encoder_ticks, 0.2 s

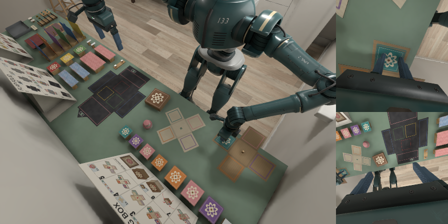R joints 139 29 -124 71 -49 99 -148, 499 -224 1219, 0 0 -100, 0 -100 0, 110. L joints 96 69 -119 115 -99 68 -44, 377 325 839, -1 0 -100, -100 1 1, 35. Torso joints 388. Base. Camera 753 365 1643, -32 -38 -87, -67 74 -8
3631,2380,635,2852,1487,3176,362,110,3136,2836,691,3358,925,2819,1552,35,388,0,0,2048

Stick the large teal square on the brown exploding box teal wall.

3631,2380,635,2852,1487,3176,362,110,3126,2835,689,3352,916,2806,1551,35,388,0,0,2048
